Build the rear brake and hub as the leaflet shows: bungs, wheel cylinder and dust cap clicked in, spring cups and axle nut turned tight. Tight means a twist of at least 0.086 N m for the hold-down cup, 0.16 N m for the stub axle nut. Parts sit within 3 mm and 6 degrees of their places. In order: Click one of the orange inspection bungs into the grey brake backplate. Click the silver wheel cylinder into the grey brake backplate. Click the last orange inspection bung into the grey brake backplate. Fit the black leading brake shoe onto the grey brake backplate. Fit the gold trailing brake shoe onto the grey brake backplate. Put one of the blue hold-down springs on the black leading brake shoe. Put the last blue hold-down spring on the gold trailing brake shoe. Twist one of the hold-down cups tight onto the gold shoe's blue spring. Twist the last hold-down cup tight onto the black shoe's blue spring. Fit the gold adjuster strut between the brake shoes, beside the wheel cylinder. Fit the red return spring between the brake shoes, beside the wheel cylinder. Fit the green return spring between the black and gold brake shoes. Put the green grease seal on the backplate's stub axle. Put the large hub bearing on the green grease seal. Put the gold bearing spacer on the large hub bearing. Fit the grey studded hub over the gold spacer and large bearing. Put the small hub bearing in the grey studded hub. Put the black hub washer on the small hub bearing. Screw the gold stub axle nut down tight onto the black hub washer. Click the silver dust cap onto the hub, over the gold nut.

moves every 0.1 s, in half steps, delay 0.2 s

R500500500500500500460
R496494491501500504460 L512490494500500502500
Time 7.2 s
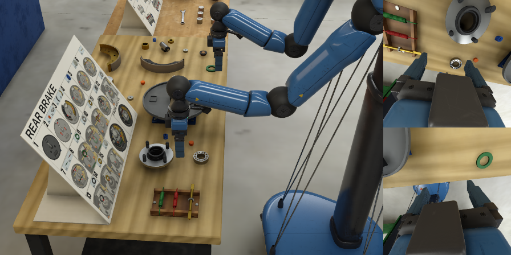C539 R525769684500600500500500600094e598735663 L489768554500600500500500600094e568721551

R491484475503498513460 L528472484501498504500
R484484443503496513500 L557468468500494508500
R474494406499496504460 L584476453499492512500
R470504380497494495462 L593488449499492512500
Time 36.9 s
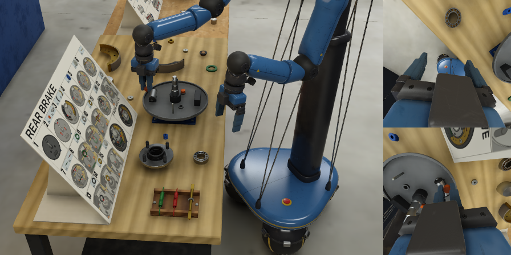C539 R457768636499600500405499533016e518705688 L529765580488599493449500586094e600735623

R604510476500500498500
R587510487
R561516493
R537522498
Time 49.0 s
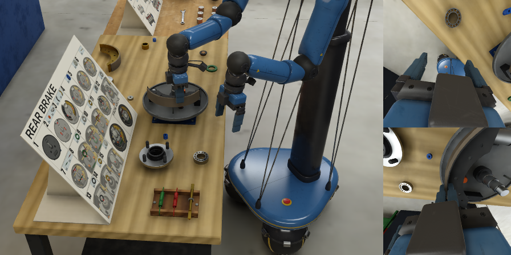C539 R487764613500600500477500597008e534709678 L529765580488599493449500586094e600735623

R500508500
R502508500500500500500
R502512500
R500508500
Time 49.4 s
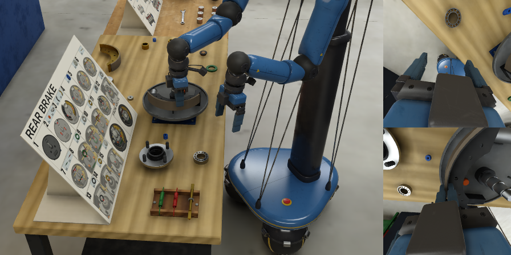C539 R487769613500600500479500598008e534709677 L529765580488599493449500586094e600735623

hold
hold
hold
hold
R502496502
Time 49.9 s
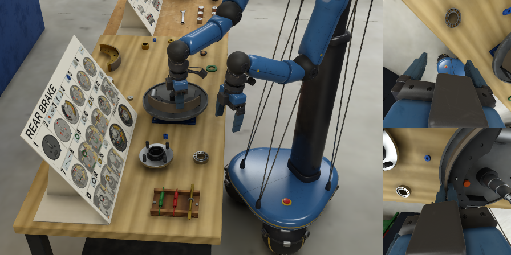C539 R487771613500600500479500598008e534709677 L529765580488599493449500586094e600735623

hold
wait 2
R502510500500498500500
R502524502500496500500
R502522502
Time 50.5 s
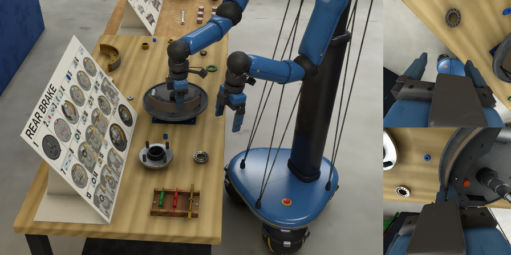C539 R487771613500600500479500598008e534709678 L529765580488599493449500586094e600735623

R500512500
R500508500
R500506500
hold
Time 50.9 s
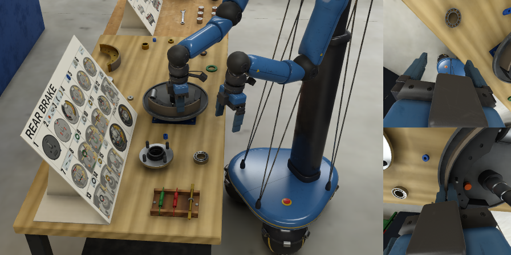C539 R487775613500600500477500597008e534709678 L529765580488599493449500586094e600735623

R502500500
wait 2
R500500500500500500510
R500498500500500500509
hold
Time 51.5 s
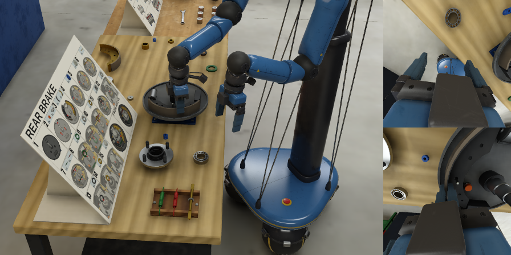C539 R487776613500600500477500597008e534709677 L529765580488599493449500586094e600735623

hold
hold
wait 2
R502464502500500500507
R499426506500502500500
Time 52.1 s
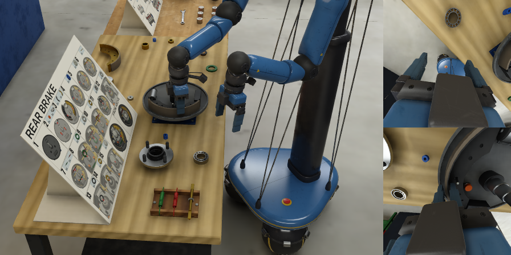C539 R487776613500600500477500597017e534709677 L529765580488599493449500586094e600735623

R483408529499508504500
R464406560499514506500
R450418585499520506500
R441440599500526508500
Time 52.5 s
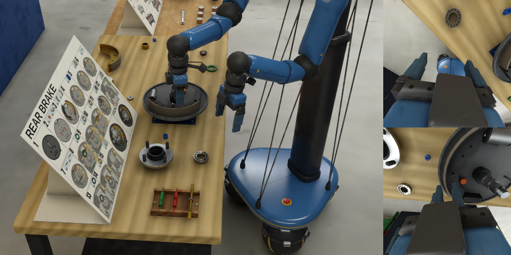C539 R486763615499600499479500598024e534711680 L529765580488599493449500586094e600735623

R434470610502528509500
R430494618502530509500
R430504619502530511500
R432506618502530511500
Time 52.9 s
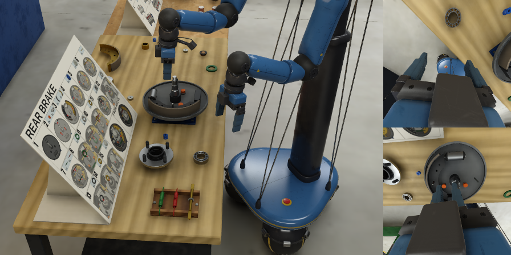C539 R473750636492600499497501600024e532717690 L529765580488599493449500586094e600735623

R430506619504530511500
R430508619504530511500
R432508620504530511500
R432506620504530511500
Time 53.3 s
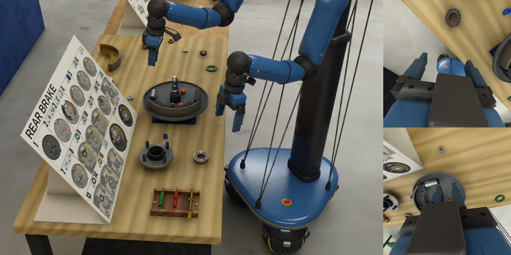C539 R458751662485599503520500598024e529721702 L529765580488599493449500586094e600735623

R432506620504530509500
R432506620506530510500
R430504618506530510500
R432504618506530510500
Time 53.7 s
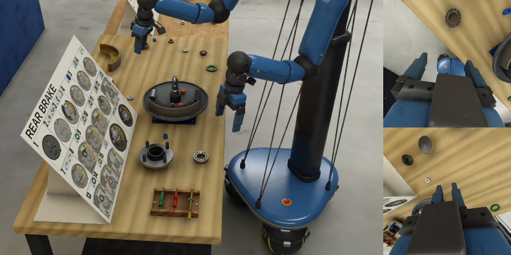C539 R443753688479597509542500591024e525722712 L529765580488599493449500586094e600735623

R432506620508530510500
R432506618508530510500
R433504616508530510500
R435504615508528508500
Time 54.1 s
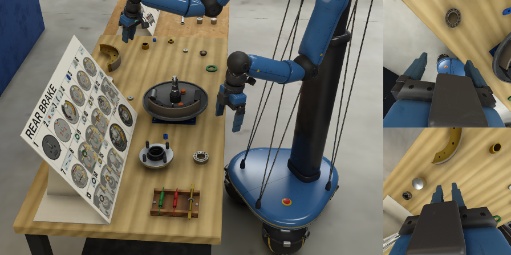C539 R428755714476595519561500579024e518718720 L529765580488599493449500586094e600735623

R444504602506524508500
R452504584505522507500
R466512560505516505500
R479520538503510503500
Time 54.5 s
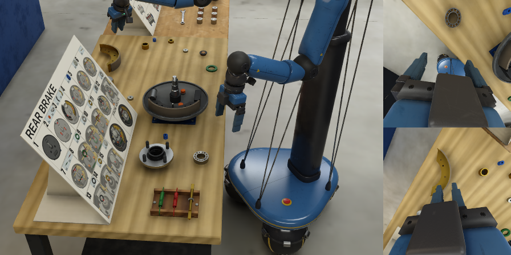C539 R414756739476593529577500564024e508710727 L529765580488599493449500586094e600735623

R490514516
hold
R500500498
hold
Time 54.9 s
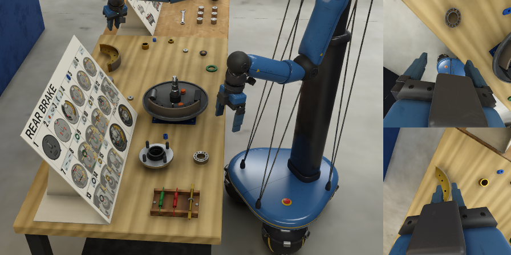C539 R409759749477592533582500557024e502705730 L529765580488599493449500586094e600735623

hold
hold
R500500498
R498500498
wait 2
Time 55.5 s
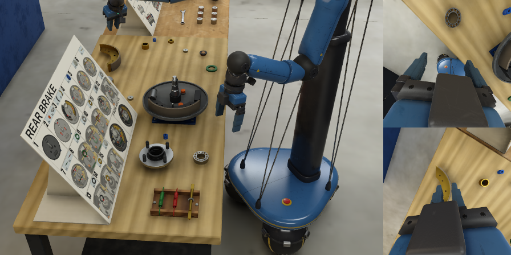C539 R409759749476591533582500558024e503705730 L529765580488599493449500586094e600735623

hold
R500502500 L500504500
R500516500e500516500 L500516500e500516500
R500532500e500534500 L502532500e500534500
R502546500e500544500 L502544500e502544500
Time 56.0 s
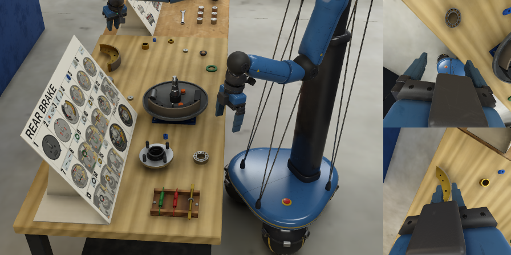C539 R408760748476591533582500558024e502704730 L529765580488599493449500586094e600735623

R500550500e500542500 L500550500e503542503
R500548500e500540500 L500548500e502540500
R500538500e500540500 L500538500e500540500
R500536500e500540500 L500538500e498540500
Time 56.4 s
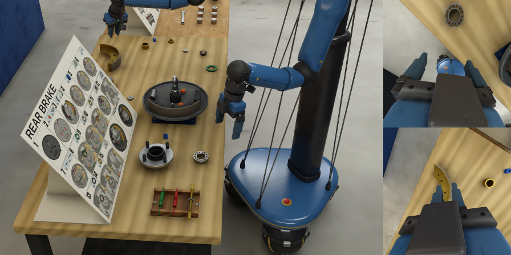C539 R409769748477592533582500558024e502713730 L529774580488599493449500586094e601744623

R500534500e500540500 L500534500e498540500
R500522500e500536500 L500522500e497534497
hold
hold
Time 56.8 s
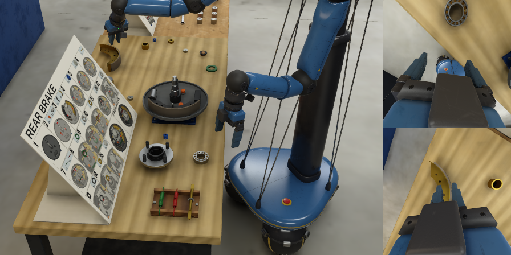C539 R408778748476591533582500558024e502721730 L529783580488599493449500586094e601752623

hold
hold
hold
R505516503
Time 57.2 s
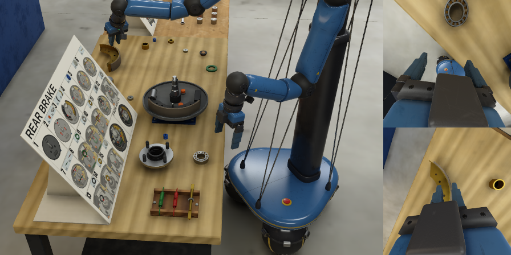C539 R408779748476591533582500558024e502724730 L529784580488599493449500586094e600754623

R508530508
R506538508500502500500
R502536502
R500528498
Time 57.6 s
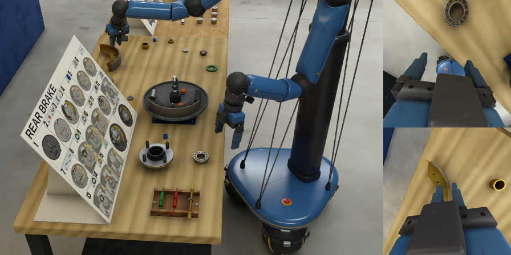C539 R409782749477591533582500558024e503725731 L529784580488599493449500586094e600755623

R500518498
hold
hold
R500500500
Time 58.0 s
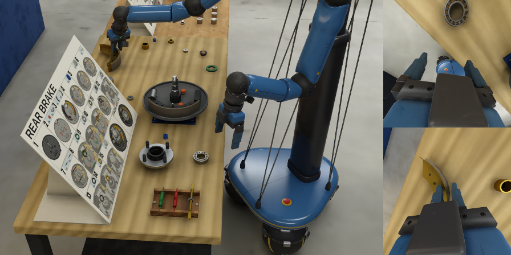C539 R410788749477591533582500557024e502724731 L529784580488599493449500586094e600754623

hold
hold
R500498500500500500476
hold
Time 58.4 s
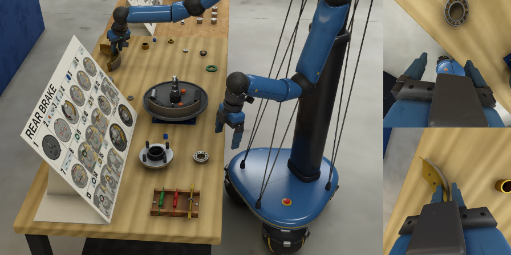C539 R409789749477591533582500557024e502724731 L529784580488599493449500586094e600754623

hold
hold
hold
hold
hold
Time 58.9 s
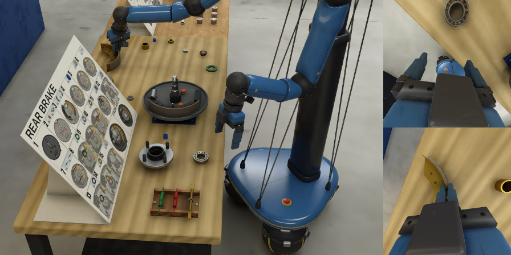C539 R409789749477591533582500557008e502724731 L529784580488599493449500586094e600754623

hold
R500488500
R503474497500498500500
R518456473500488502500
R541444446500478502500
R563446422502468500500
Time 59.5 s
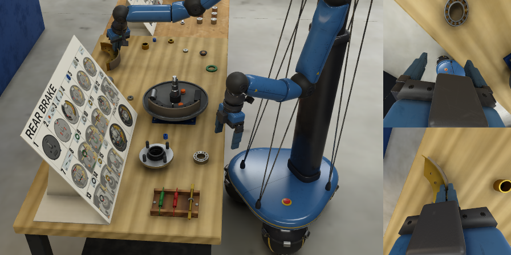C539 R410786749477591533582500557008e503725730 L529784580488599493449500586094e600755623

R575454406502462500500
R580462399500460500500
R578462399500458498500
R576462398500458498500
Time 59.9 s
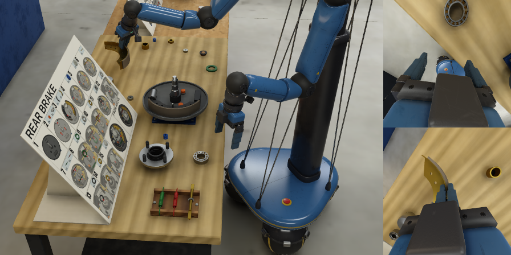C539 R422776733469591527567500575008e518739725 L529784580488599493449500586094e600754623

R577462396498458500500
R579462397498458500500
R581462397500460500500
R581464395500458500500
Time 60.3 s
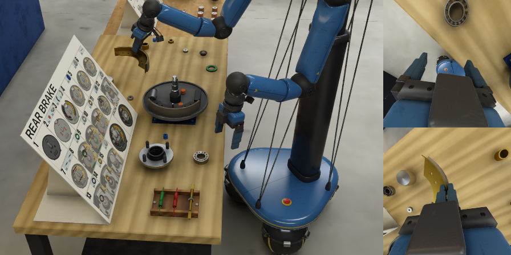C539 R439768711462591516540500592008e532747720 L529784580488599493449500586094e600754623

R581468395500458500500
R581480397498458498500
R580490399498458498500
R570494409500462500500
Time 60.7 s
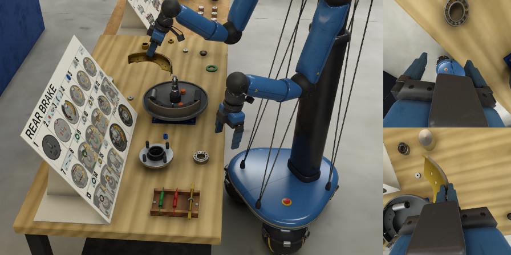C539 R456760689459591504509500600008e541750716 L529784580488599493449500586094e600754623

R560498423500470500500
R543508446498478500500
R524518468498486500500
R511518486
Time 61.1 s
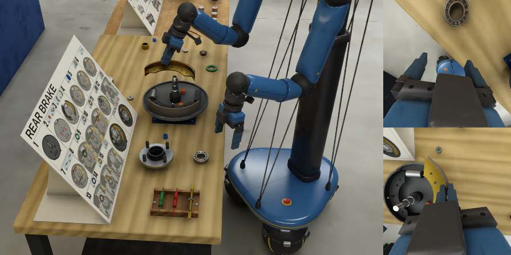C539 R472759669459591493482499598008e548752712 L529784580488599493449500586094e600754623

R503512497
hold
hold
hold
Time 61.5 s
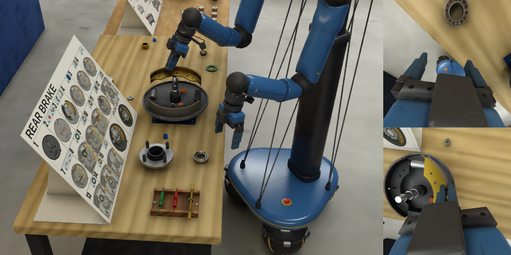C539 R475763665460591490476500597008e551753713 L529784580488599493449500586094e600754623

hold
hold
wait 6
R504512501498496498500
R504524501498494498500
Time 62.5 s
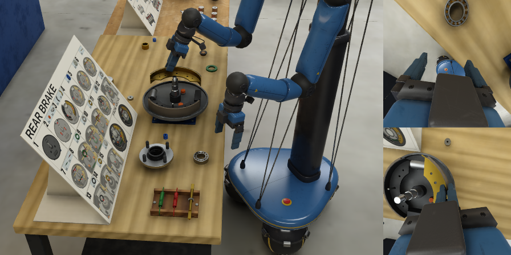C539 R475763665460591490476500597008e551753713 L529784580488599493449500586094e600755623

R502520500
R502508500
R502506498
R502512498
